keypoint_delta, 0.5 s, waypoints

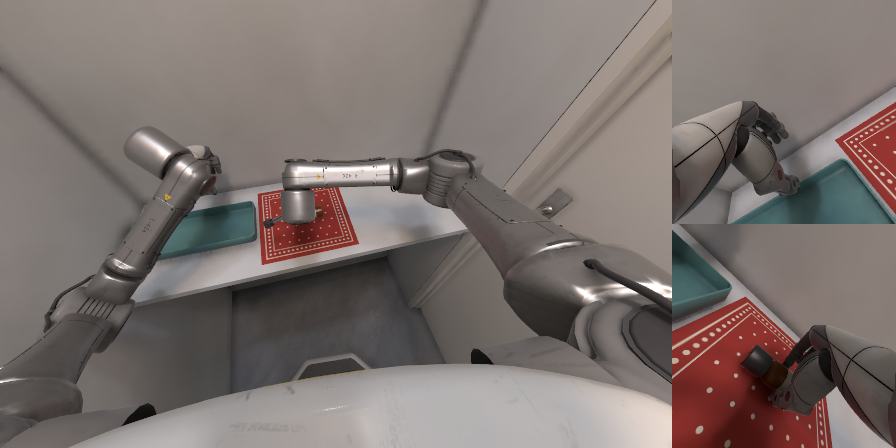R -108 575 474, 10 98 17, -24 -14 96, 21, tips 14 24 134, 17 73 135, 7 49 68, -11 47 60. L -352 446 495, -3 99 13, 24 14 -96, 61, tips 12 -12 134, 25 -89 136, 7 -90 135, -11 -90 131. Camera 598, 0 80 60, 100 0 0

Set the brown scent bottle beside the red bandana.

R500500500501500495499498504t499496500i500505500m500499500r500500500 L500500500499499504501501496t500501500i500499500m500500500r500500500
